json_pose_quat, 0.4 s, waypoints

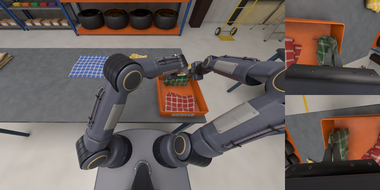R 527 -336 946, 50 5 -86, -87 0 -50, 3. L 528 -192 946, 50 -5 -87, 87 0 50, 4. Base. Head 0 58. Camera 42 -2 1452, 53 0 -85, 0 -100 0
{"right": {"position": [0.527, -0.336, 0.946], "rotation": [0.200, -0.688, 0.677, -0.166], "gripper": 0.003}, "left": {"position": [0.528, -0.192, 0.946], "rotation": [0.200, 0.688, 0.678, 0.166], "gripper": 0.004}, "base": [0.000, 0.000, 0.000], "head": [-0.001, 1.011]}

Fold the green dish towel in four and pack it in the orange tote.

{"right": {"position": [0.534, -0.338, 0.944], "rotation": [0.200, -0.688, 0.677, -0.167], "gripper": 0.001}, "left": {"position": [0.534, -0.192, 0.943], "rotation": [0.199, 0.687, 0.678, 0.167], "gripper": 0.000}}
